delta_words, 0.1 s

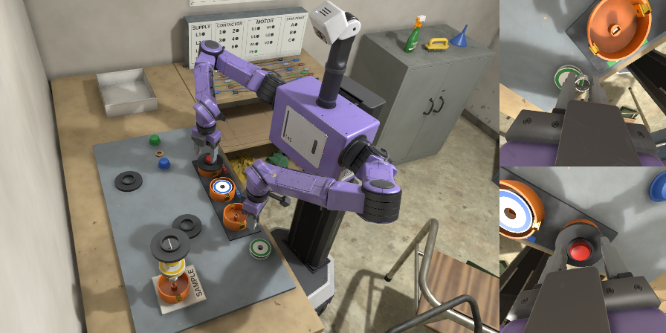R -76 972 1082, 0 100 0, -89 0 45, 57. L 100 973 781, 0 100 -1, 45 0 90, 24. Base. Camera 1078, 6 68 73, 100 -9 0

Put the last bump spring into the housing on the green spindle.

R left 54 up 20 near 35 tipaway 0 L left 40 down 6 away 55 tipaway 0 close 24 B500500500
